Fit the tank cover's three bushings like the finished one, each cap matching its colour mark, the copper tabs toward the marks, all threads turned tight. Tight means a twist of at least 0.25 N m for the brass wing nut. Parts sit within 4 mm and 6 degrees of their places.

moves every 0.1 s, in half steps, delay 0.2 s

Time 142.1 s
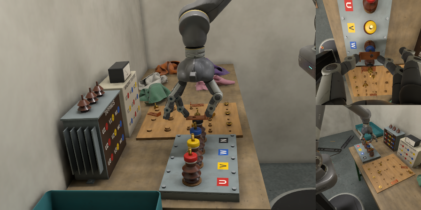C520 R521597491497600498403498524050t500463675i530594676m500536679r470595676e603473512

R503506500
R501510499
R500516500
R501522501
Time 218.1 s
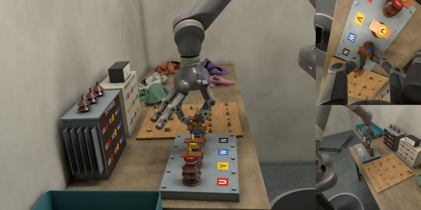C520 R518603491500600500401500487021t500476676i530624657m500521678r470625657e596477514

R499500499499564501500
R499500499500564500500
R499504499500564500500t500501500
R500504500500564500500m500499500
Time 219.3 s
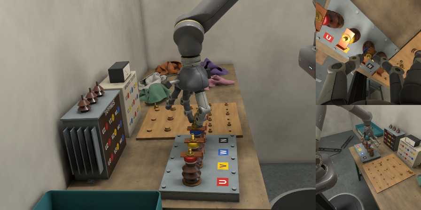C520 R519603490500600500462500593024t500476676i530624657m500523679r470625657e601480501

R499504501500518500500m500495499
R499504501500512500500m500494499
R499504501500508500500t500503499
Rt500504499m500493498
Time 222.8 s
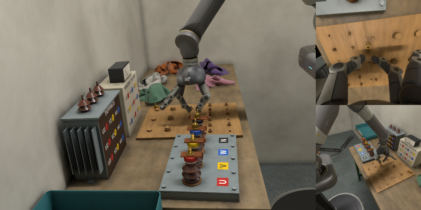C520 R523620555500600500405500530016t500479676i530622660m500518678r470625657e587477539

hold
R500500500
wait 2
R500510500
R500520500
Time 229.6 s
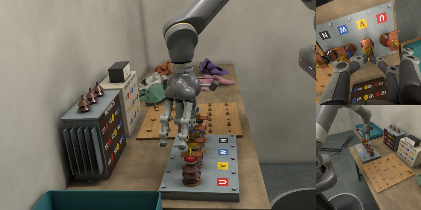C520 R511603472499600495451495413000t500487675i530601675m500511678r470597676e587485516

R501484501500504500500t500498500m500502500r500501499
R501482504501526499500t500488500i500512492m500513500r500514492
R504484504502552496500t500480500m500520500r500520488
R504488504502570496500t500481500i500517487m500519500r500520487
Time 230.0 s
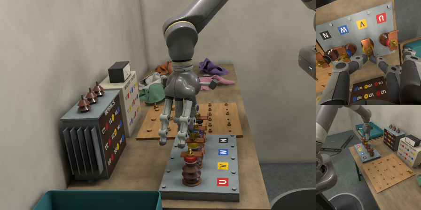C520 R511601472499600495448495415005t500485676i530602674m500513678r470598675e588483516

R504490507503582497500i500513490r500513491
R507492507503588497500r500509492
R507494507503590497500i500506495r500506495
R505498506503590497500r500505496
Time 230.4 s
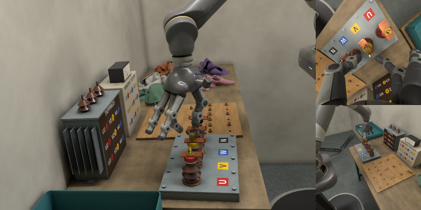C520 R512598474500600497410498457043t500466676i530620661m500533678r470620661e592482511

R505502506503588497500i500502498
R505508506501578499500e514506468
R505512506503562500500
R503516503503544500500
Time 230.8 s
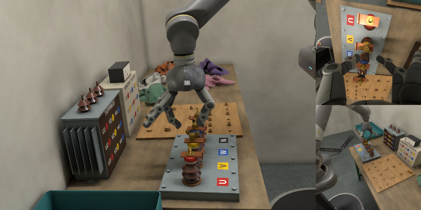C520 R513598475500600499403500524045t500465676i530624658m500534678r470624658e596483505

R499516499500526500500
R491510478500512500500
R483502458
R469500461
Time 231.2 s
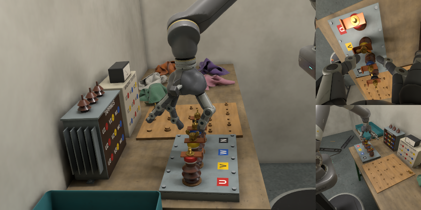C520 R513601475500600500414500552045t500465676i530625657m500534678r470625657e596486501

R453500478
R449502509
R456502532
R477500549
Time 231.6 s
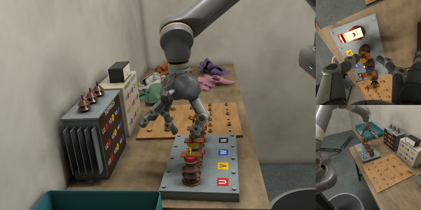C520 R506601468500600500415500552047t500463676i530625657m500534678r470625657e590493499

R501500557t500503500
R528500548
R547500530t500503500
R554500502
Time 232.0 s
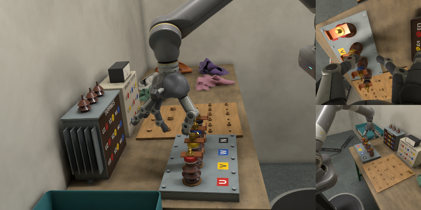C520 R502602478500600500415500552046t500464676i530625657m500534678r470625657e590490503

R549500477
R530500456t500498500
R508502447t500496501
R479502451t500495501
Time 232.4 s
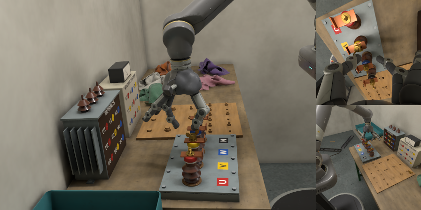C520 R512602477500600500415500552042t500468675i530625657m500534678r470625657e595485502

R459502464
R449502492t500497500
R450500519
R466500542
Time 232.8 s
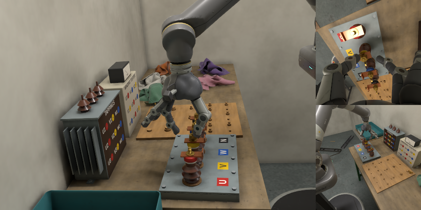C520 R507602468500600500414500552048t500462676i530625657m500534678r470625657e591493499

R487500553t500503499
R515500552t500504499
R538500547t500503500
R550500519t500502500
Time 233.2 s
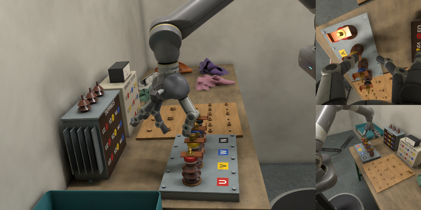C520 R502602476500600500415500552048t500462676i530625657m500534678r470625657e589491503

R554500488
R543502464
R522500450
R492502447t500497501
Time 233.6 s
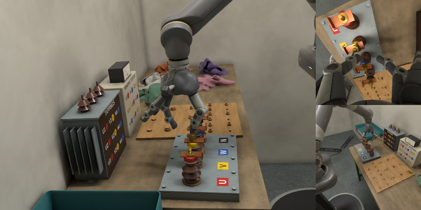C520 R511602478500600500415500552043t500467675i530625657m500534678r470625657e595485503

R469502455
R454502477t500497501
R447500505t500498500
R456500532499498501500
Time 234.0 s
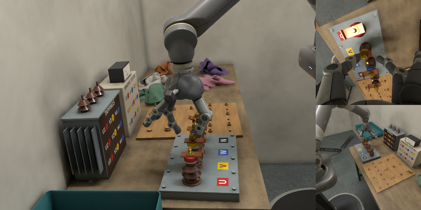C520 R509602468500600500414500552047t500464676i530625657m500534678r470625657e591492499

R474500548499496501500t500502500
R498498548499484501500t500504499
R522500545501472501500
R542498521501466501500t500503499
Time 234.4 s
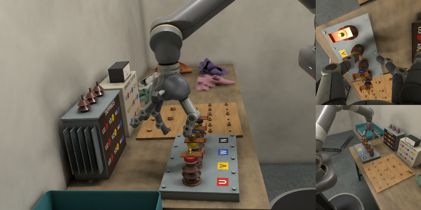C520 R501602475500600500413500549049t500461677i530625657m500534678r470625657e588492503

R551500496501466499500t500501500
R545500466501466499500
R531500445500466500500t500498501
R507500437500466500500t500497501e500518476
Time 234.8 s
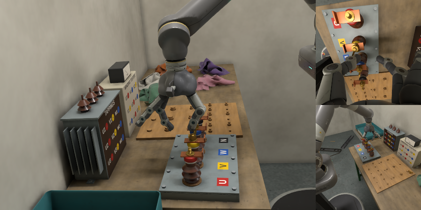C520 R509602477500600500404500526043t500467675i530625657m500534678r470625657e592486505

R483502440501466499500t500496501
R459502456500466500500
R450502475500470500500t500498500
R465500494500482500500
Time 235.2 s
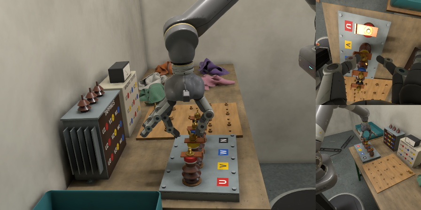C520 R509602465500600501400500500047t500463676i530625657m500534678r470625657e590492501

Rt500502500
hold
Rt500504500
R496500504499498501500t500504499
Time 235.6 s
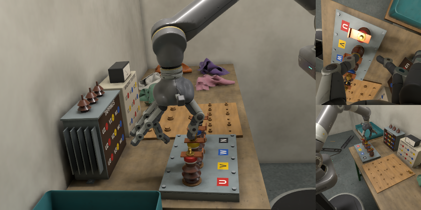C520 R503602463500600501401500488049t500461676i530625657m500534678r470625657e586496501

R485500516500486500500t500504499
R477500532500472500500t500504499
R490500542500466500500t500504499
R514498544500466500500
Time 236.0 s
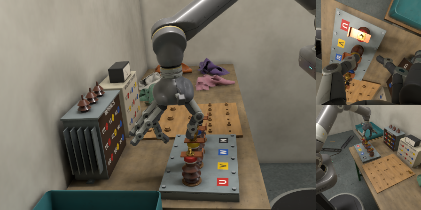C520 R502602465500600500402500481047t500463676i530625657m500534678r470625657e585497503

R541498530500466500500
R553500508500468500500
R553500478500468500500t500496501
R544500459500468500500
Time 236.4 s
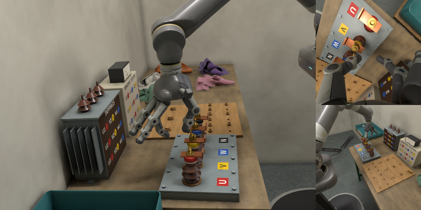C520 R506602472500600500410499456041t500469675i530625657m500534678r470625657e588488509

R527500470501480499500t500495501
R510502488t500495501
Rt500496501
Rt500497501
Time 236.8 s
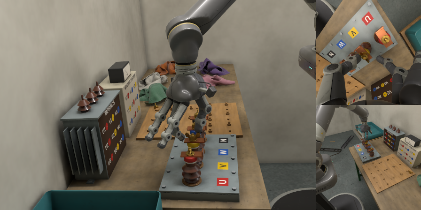C520 R513602467499600500420500440045t500465675i530625657m500534678r470625657e591486507

hold
hold
R501498507500496500500
R504498513500492500500t500501500
R504498516500492500500t500502500
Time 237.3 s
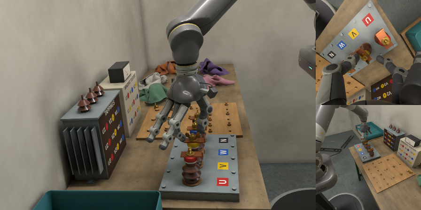C520 R514602466500600500420500440048t500462676i530625657m500534678r470625657e590486508

R502500511500492500500t500505500m500496500
R502500509500492500500t500513500m500488500
R503500506500494500500t500504499m500495499
R501500501t500514496i500495504m500480494r500496503
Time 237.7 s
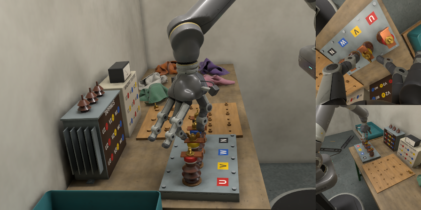C520 R514602469500600500424500435044t500465676i530625657m500532678r470625657e591485509

R500502500t500506499i500500499m500495500r500499500
Rt500511497i500498502m500486496r500498502
R500502500t500500502i500503498m500504503r500503498
R500502500500504500500t500505499i500500501m500492498r500500501
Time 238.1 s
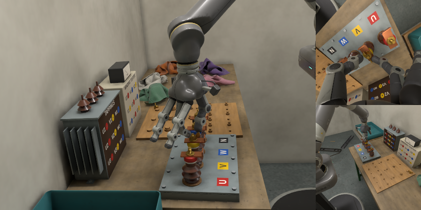C520 R515603470500600500425500434019t500476675i530622659m500518676r470622659e591485510

R500502500500508500500t500498502i500501499m500506503r500501499
R500500500500520500500
R499500501500532500500
R499500501500544500500
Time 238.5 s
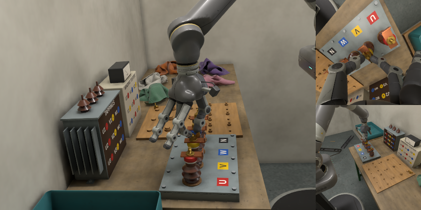C520 R515603469500600500422500437014t500478675i530624658m500516677r470624658e591485509

R501500501500554500500
R503500500500562500500m500501500
R501500499499566501500
R500500500499566501500
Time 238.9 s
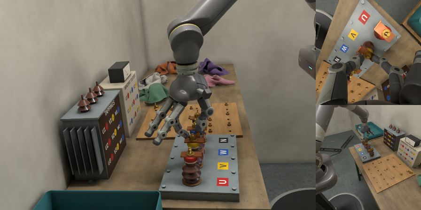C520 R514603470500600500404500470021t500477676i530625657m500521678r470625657e592485506

R500500500500566500500
R500500500500566500500
R501502499500566500500e514506474
R500502500500566500500t500500499
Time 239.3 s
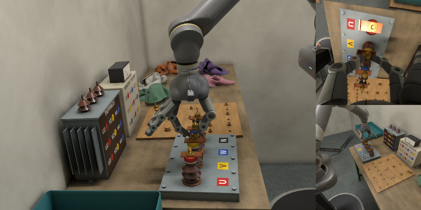C520 R514603470500600500402500522022t500476676i530625657m500522678r470625657e595486502

R499504499500564500500
R500504500500562500500
R500502500500558500500t500501500
R500502500500552500500
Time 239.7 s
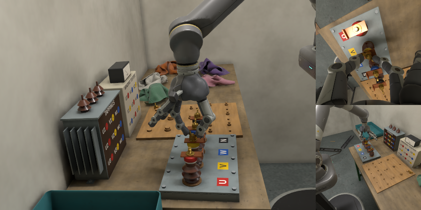C520 R515603470500600500425500566023t500476676i530625657m500522678r470625657e597487497

R500502500500546500500t500502499i500499501m500495498r500499501
R500502500500542500500t500505498i500494505m500490496r500495504
R500502500500538500500t500508497i500493506m500485495r500493506
R500502500500532500500t500510497i500493506m500483494r500493506
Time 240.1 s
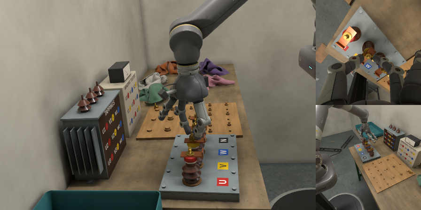C520 R515603470500600500456500590023t500476676i530624657m500522678r470624657e599488494

R500502500500526500500t500512496i500492506m500480493r500492506
R500502500500520500500i500492506r500492506
R500502500500512500500t500511496i500492506m500482493r500492506
R500502500500508500500t500510497i500492505m500483494r500492505
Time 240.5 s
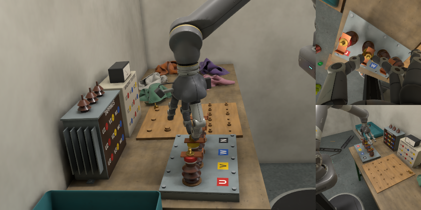C520 R515603470500600500476500597020t500477675i530615665m500521677r470615665e600489492

Rt500509497i500492505m500484494r500492505
Ri500493504m500485495r500493504
Rt500508497i500493504r500493504
Ri500494503m500486495r500494503
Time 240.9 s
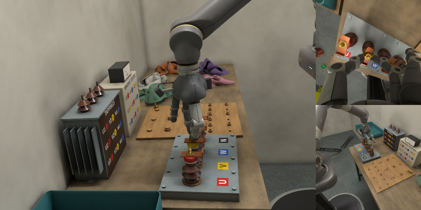C520 R515603470500600500479500598020t500477675i530606671m500521677r470606671e600489492

Rr500495502
Rt500508498i500496502r500496502
R500500500500500500500
R497500500500492500500t500505499i500505497m500490497r500504498
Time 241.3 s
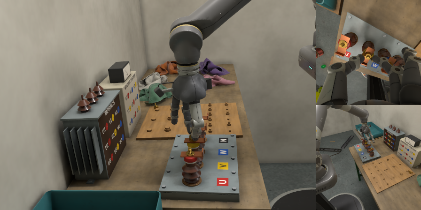C520 R515603470500600500479500598021t500477675i530599675m500521678r470600674e600489492

R497498500500482500500t500499500i500516490m500499499r500513492
R499496501500482500500t500495500i500522486m500505500r500521486
R500492503500488500500t500495501i500522485m500506501r500520486
R507484513500498500500t500495501m500506501r500514489
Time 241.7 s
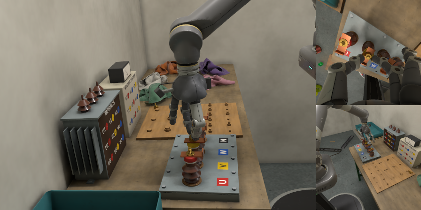C520 R515603470500600500469500595020t500476675i530607670m500520677r470606670e599489493

R517474528500506500500t500503501m500497501r500508494
R529462549501514499500t500505500
R541454568503522500500m500495500
R548466581503526500500t500504498m500495498
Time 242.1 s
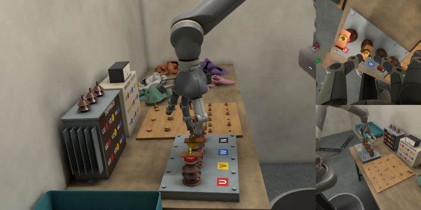C520 R517599474500600500469500595027t500473676i530623659m500524678r470624657e603482496

R549482591503528500500t500512496i500499501m500483494r500496504
R544494595501530499500t500504499i500501499m500494498r500499501
R541498598501530499500t500509497i500499501m500487495r500496503e527470524
R537498599503532500500t500496502i500502498m500508503r500502498e522476521
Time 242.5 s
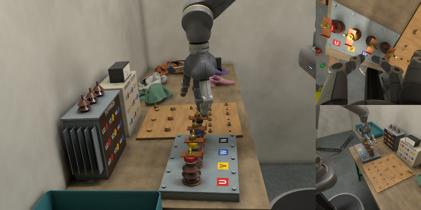C520 R527593493499600501489499599008t500482674i530622659m500513675r470623658e612471504

R533500600506534500500t500496502i500503497
R526500602504534499500i500503497
R518500603503534500500i500504497
R511500604504536502500
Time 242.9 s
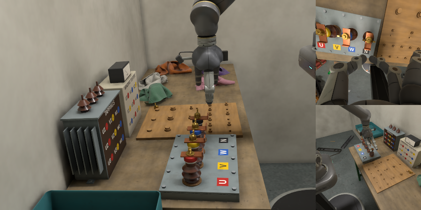C520 R535593516499600503515497599012t500481675i530622659m500516677r470624657e616466509

R506500604504536502500i500502498
R497500600503534500500i500501499
R490500602503536500500
R482500598503536503500
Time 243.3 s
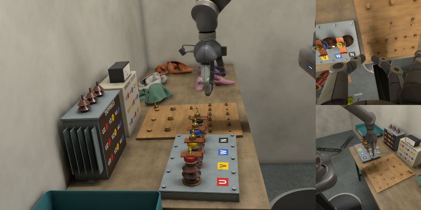C520 R537593539499600505541496591015t500480676i530625657m500518678r470625657e613465515

R475500597503534503500
R468500595504536502500
R461502593503536503500
R452506590504534504500
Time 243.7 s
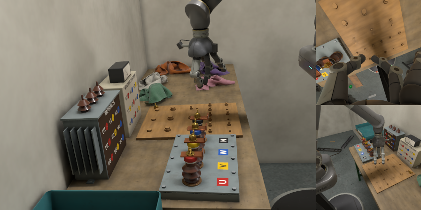C520 R532593561500600506565495576015t500480676i530625657m500518678r470625657e603470518

R445512588504534504500
R440522585503534503500
R437528580501532504500
R435534574503530506500
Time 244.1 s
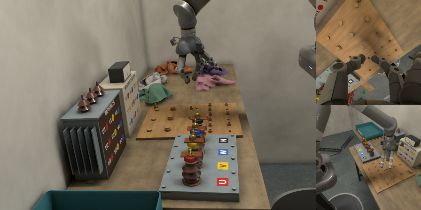C520 R521595581500600509583495555015t500480676i530625657m500518678r470625657e588481523

R433538569504528504500
R428542564503528506500
R425544561503528506500
R425544561503526506500
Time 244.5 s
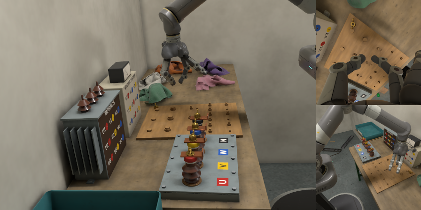C520 R506603597500599510594496534015t500480676i530625657m500518678r470625657e573497532

R426544555503524506500
R432546547503520506500
R443544536501516504500
R467534520501510504500
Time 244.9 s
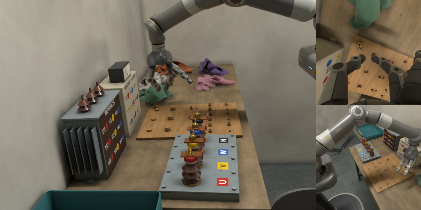C520 R490613610500599512599498514015t500480676i530625657m500518678r470625657e562517545

R484524506
R493512498
R497506500
hold
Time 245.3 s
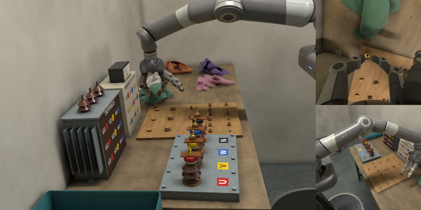C520 R484620614500599512600499508015t500480676i530625657m500518678r470625657e560524550

hold
hold
hold
R500510500
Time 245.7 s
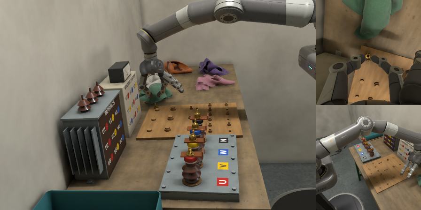C520 R483620614499599512600500508015t500480676i530625657m500518678r470625657e560524550

R501520501
R501530504
R500536506
R501534504
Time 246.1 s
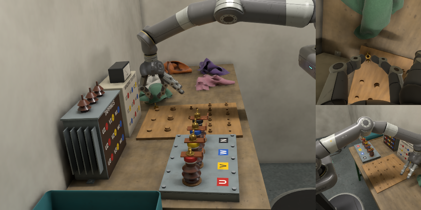C520 R483623615499599512600500508015t500480676i530625657m500518678r470625657e560526550

R500528503
R500518503
R500512503t500504500m500497500
R500506500t500505500m500496500
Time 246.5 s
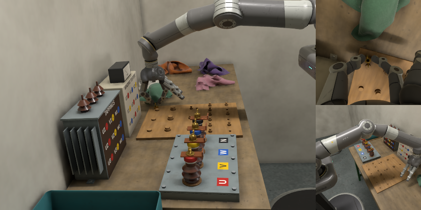C520 R483630615499599512600500508015t500480676i530625657m500518678r470625657e559530552

hold
R500500500t500505500m500496500
Rt500505500m500496500
Rt500505500m500496500
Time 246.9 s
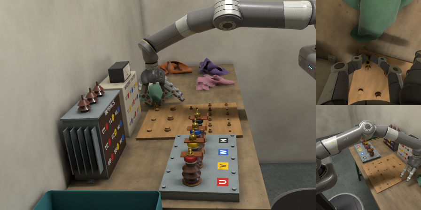C520 R483632616499599512600500508008t500484676i530625657m500515678r470625657e559531552

Rt500505500m500496500
Rt500501500m500499500
Rt500504498i500497503m500493497r500497502
Rt500508496i500493506m500486494r500493506
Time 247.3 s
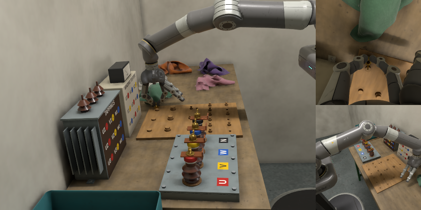C520 R483632616499599512600500508001t500488676i530625657m500512678r470625657e559531552

Rt500510495i500493506m500483492r500493506
Ri500492506r500492506
Rt500511495i500492506m500483492r500492506
R500498500i500492506r500492506
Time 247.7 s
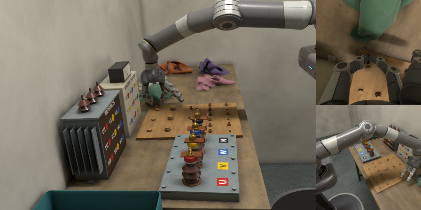C520 R483632616499599512600500508000t500489675i530619662m500511677r470619662e559531552

R500488500i500492505r500492505
R500474497i500492505r500492505
R502450490499494499500i500492505r500492505
R504430480499486499500i500492505r500492505
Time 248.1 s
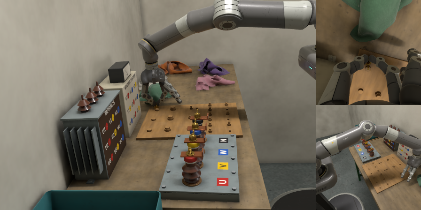C520 R483630616499599512600500508000t500489675i530609669m500511677r470609669e559529551

R507416466500478497500t500510496i500492504r500492504
R509412451499468493500
R510416440499460493500
R511422433498454491500i500496501r500496501
